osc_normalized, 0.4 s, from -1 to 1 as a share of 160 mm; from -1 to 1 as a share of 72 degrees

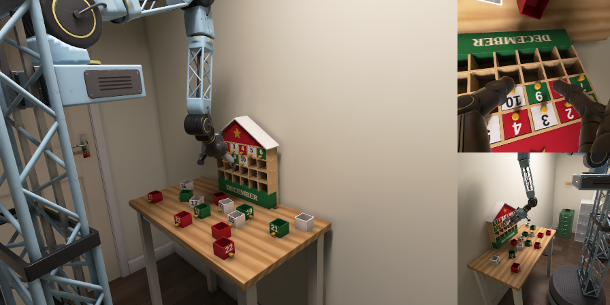R 678 29 208, 68 10 -72, 13 96 26, 60, tips 0 -43 176, 30 124 157, 0 40 178, -30 122 159. Camera -294 -697 562, 78 57 -25, 57 -82 -7

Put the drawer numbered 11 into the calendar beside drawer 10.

[-0.404, -0.067, -0.481, 0.044, 0.056, -0.117, 0.21, 0.000, 0.000, 0.000, 0.000, 0.000, 0.000, 0.000, 0.000, 0.000, 0.000, 0.000, 0.000]
